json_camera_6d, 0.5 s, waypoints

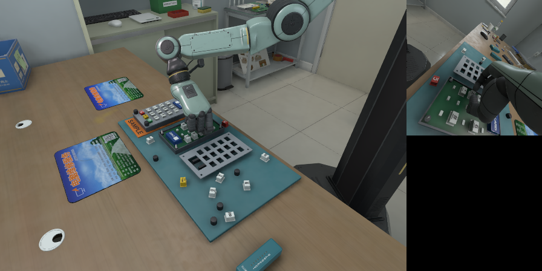R -10 -13 796, 5 79 61, 50 51 -70, 4, tips 23 39 128, 25 71 131, 8 53 77, -13 50 69. Base. Camera 522, -2 -78 -62
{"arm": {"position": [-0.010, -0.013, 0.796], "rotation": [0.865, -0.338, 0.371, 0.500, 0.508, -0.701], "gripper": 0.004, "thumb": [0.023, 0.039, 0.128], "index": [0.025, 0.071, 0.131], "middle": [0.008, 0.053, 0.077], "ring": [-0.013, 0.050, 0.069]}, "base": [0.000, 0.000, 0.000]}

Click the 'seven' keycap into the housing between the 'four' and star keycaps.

{"arm": {"position": [-0.010, -0.003, 0.804], "rotation": [0.865, -0.338, 0.372, 0.500, 0.509, -0.700], "gripper": 0.000, "thumb": [0.023, 0.043, 0.127], "index": [0.025, 0.067, 0.129], "middle": [0.008, 0.053, 0.077], "ring": [-0.013, 0.050, 0.069]}, "base": [0.000, 0.000, 0.000]}
